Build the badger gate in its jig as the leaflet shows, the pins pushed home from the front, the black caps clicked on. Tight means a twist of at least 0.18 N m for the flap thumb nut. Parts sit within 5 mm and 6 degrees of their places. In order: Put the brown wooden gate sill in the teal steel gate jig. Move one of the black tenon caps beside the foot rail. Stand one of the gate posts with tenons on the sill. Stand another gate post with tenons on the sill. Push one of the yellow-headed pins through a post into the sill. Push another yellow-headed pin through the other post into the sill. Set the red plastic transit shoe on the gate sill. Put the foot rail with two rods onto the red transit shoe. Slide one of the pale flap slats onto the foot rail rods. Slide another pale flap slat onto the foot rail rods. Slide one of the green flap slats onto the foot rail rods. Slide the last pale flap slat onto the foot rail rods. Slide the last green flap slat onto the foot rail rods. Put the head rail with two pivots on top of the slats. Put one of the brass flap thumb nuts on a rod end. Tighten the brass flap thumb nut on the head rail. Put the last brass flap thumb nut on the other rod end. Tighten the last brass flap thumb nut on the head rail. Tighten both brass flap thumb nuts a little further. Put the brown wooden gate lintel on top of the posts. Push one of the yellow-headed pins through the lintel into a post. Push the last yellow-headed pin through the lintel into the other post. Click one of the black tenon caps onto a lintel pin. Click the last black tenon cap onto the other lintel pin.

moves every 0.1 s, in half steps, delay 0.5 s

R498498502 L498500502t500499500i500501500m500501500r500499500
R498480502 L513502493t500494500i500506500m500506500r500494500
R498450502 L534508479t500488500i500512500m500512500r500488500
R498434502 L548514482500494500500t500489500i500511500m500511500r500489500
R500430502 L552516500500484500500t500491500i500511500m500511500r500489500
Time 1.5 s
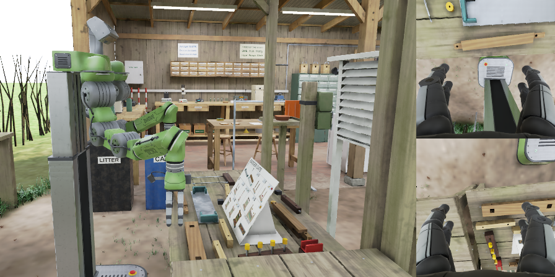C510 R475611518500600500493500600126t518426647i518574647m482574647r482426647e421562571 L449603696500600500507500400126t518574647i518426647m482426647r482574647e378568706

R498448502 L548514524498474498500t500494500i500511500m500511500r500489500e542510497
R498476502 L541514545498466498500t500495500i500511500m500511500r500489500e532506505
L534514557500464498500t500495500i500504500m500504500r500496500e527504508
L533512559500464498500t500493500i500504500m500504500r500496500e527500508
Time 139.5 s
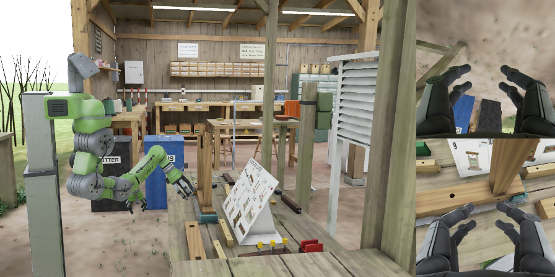C510 R479640645563577491492495400039t519473647i518528647m482527647r482473647e405613587 L390702748499594535406511467052t519534646i518466646m482466646r482534646e356640658

R552490403495516487500
R558490406495516487500
R561492407495516487500e501502489
R562492410495516487500
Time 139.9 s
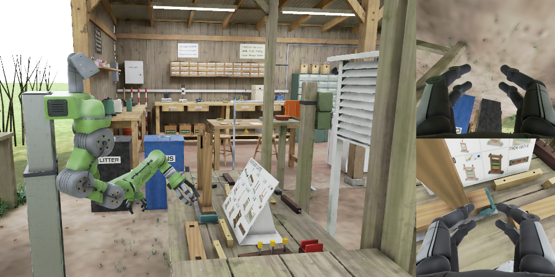C510 R486638622569570481480494402039t519473647i518528647m482527647r482473647e401616575 L390702748499594535406511467052t519534646i518466646m482466646r482534646e356640658

R564492411495516487500
R566492412493516486500
R565490413493516486500
R566490412495514487500
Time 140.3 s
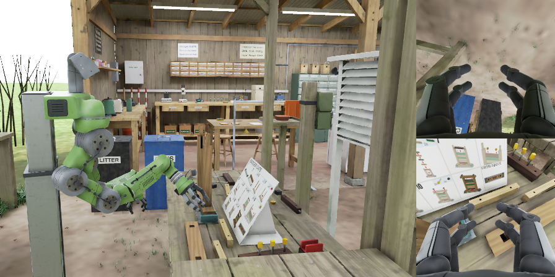C510 R498636601572563471468493405039t519473647i518528647m482527647r482473647e399619569 L390702748498594535406511467052t519534646i518466646m482466646r482534646e356640658

R566490412495514487500
R566490412496514485500
R565492413496516485500
R567492414495514487500
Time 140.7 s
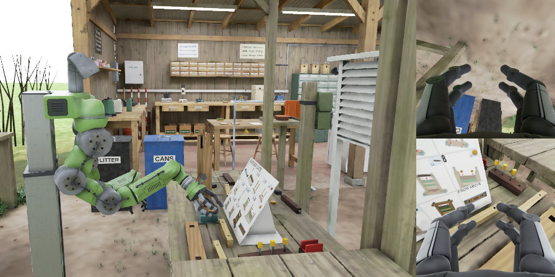C510 R512634581574555460457493410039t519473647i518528647m482527647r482473647e401619568 L390702748498594535406511467052t519534646i518466646m482466646r482534646e356639658

R568490412495514487500
R568492412495514487500
R566492412495514487500
R559492422494512489500
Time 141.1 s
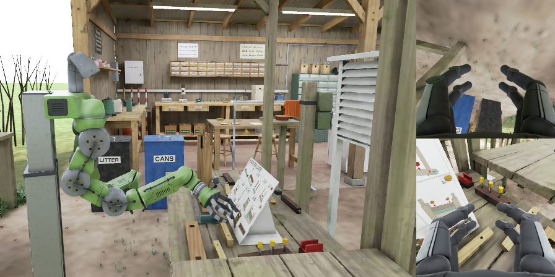C510 R526631562574546451446495416039t519473647i518528647m482527647r482473647e408621569 L390702748499594535406511467052t519534646i518466646m482466646r482534646e356639658

R550492435496510489500
R534494456497508492500
R514496480
hold
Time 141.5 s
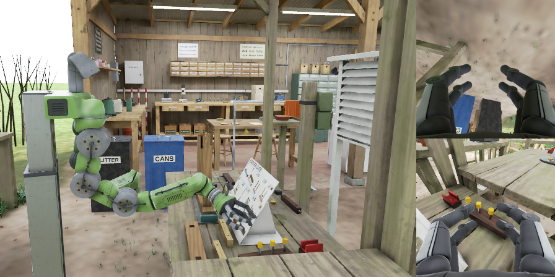C510 R541630542571537441437497422039t519473647i518528647m482527647r482473647e420621568 L390702748499594535406511467052t519534646i518466646m482466646r482534646e356639658

hold
hold
hold
hold
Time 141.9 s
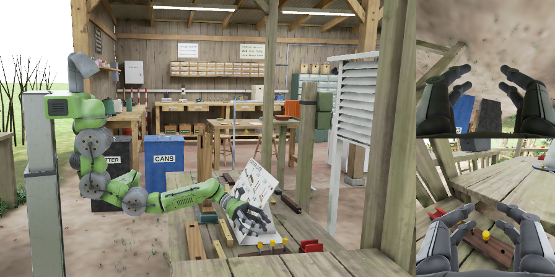C510 R550628530569531435432499427039t519473647i518528647m482527647r482473647e430619566 L390702748498594535406511467052t519534646i518466646m482466646r482534646e356639658

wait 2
R497514501
R498532504
R499546502
R498550499
R498540499
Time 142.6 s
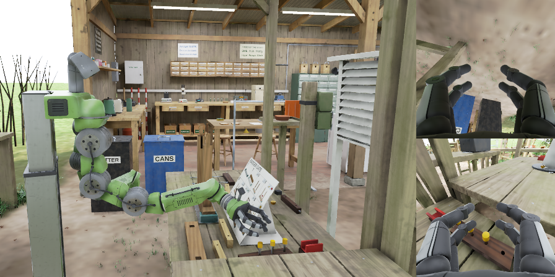C510 R550628530569531435432499427039t519473647i518528647m482527647r482473647e430619566 L390702748498594535406511467052t519534646i518466646m482466646r482534646e356639658

R498524499
R497510501
hold
hold
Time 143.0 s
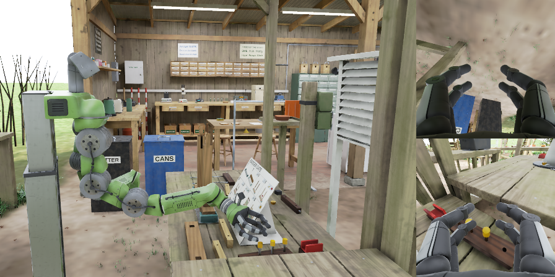C510 R550634530569531435432499427039t519473647i518528647m482527647r482473647e430620566 L390702748498594535406511467052t519534646i518466646m482466646r482534646e356639658

hold
Rt500507500i500494500m500495500r500505500
hold
Rt500507500i500494500m500495500r500506500
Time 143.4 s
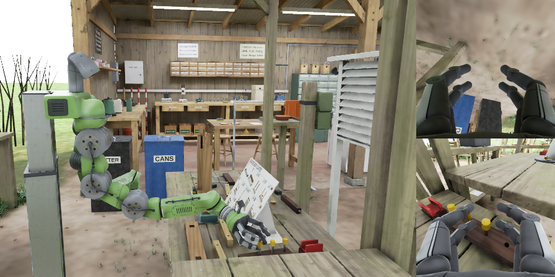C510 R550641530569531435432499427039t519473647i518528647m482527647r482473647e430622566 L390702748498594535406511467052t519534646i518466646m482466646r482534646e356639658

Rt500507500i500494500m500495500r500506500
Rt500506500i500494500m500495500r500506500
Rt500507500i500494500m500495500r500506500
Rt500507500i500494500m500495500r500506500
Rt500507500i500494500m500495500r500506500
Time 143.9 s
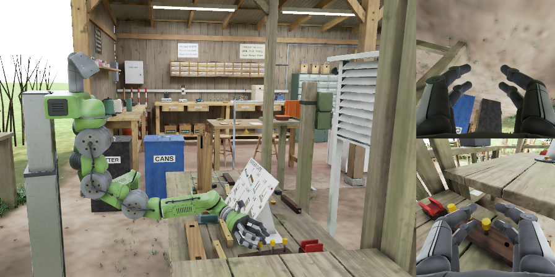C510 R550641531569531435432499427028t519479647i518523647m482523647r482477647e430622566 L390702748498594535406511467052t519534646i518466646m482466646r482534646e356639658

Rt500507500i500493500m500499500r500501500
Rt500505499i500493499
Ri500493499
Rt500503498i500497498m500495498r500505498
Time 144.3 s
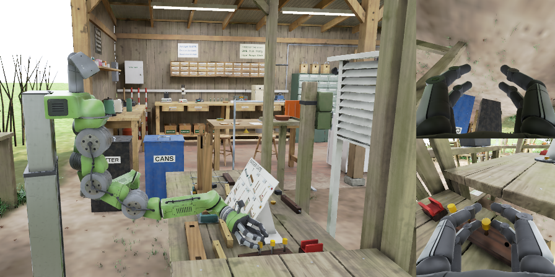C510 R550641531569531435432499427013t519487647i518516647m482517647r482484647e430622566 L390702748498594535406511467052t519534646i518466646m482466646r482534646e356639658

R498494499t500507497i500491496m500489496r500512496
R498484499t500504499i500495498m500493498r500508498
R498472499t500504499r500507498
R498458499
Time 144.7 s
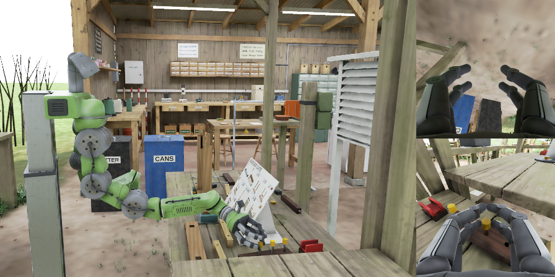C510 R550641531569531435432499427000t519495647i518509647m482517647r482485647e430622566 L390702748498594535406511467052t519534646i518466646m482466646r482534646e356639658

R498444499i500495498
R497432501
R486442511508506497500t500503499i500496498
R468468527518514495500t500502499
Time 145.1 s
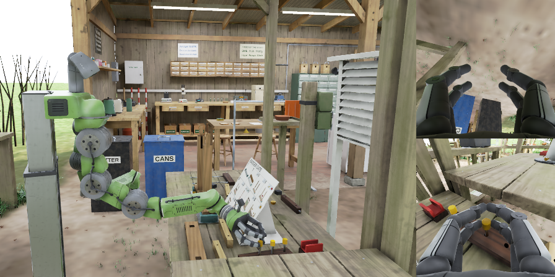C510 R550639531569531435432499427000t519496647i518508647m482516647r482486647e430622566 L390702748498594535406511467052t519534646i518466646m482466646r482534646e356639658

R455492539523518493500t500502498
R450504545526522492500
R447508548528524491500
R446510550530524492500
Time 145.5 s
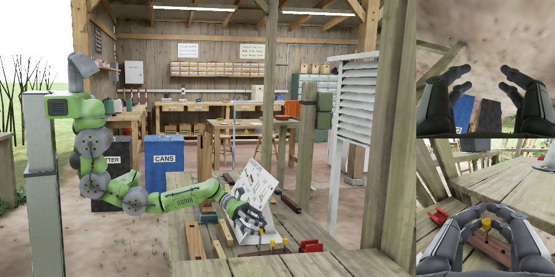C510 R550626531569531435431500427000t519496647i518508647m482516647r482486647e430619566 L390702748498594535406511467052t519534646i518466646m482466646r482534646e356639658

R446510550530524492500
R446510550530524492500
R447508548528524491500
R447508548528526493500
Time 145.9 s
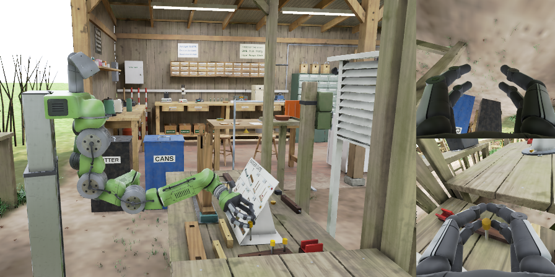C510 R540625540562540432422516439000t519495646i518508646m482516647r482486647e428618569 L390702748498594535406511467052t519534646i518466646m482466646r482534646e356639658

R447510548529526494500
R447510548530524492500
R447510548528524491500
R447510548528526493500
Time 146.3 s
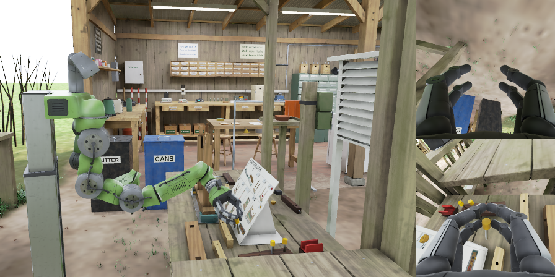C510 R528628551553551432415534459000t519495646i518508646m482516647r482486647e424618572 L390702748498594535406511467052t519534646i518466646m482466646r482534646e356639658

R448510549529526494500
R448510549530526492500
R448510549528526491500
R448510549528526493500
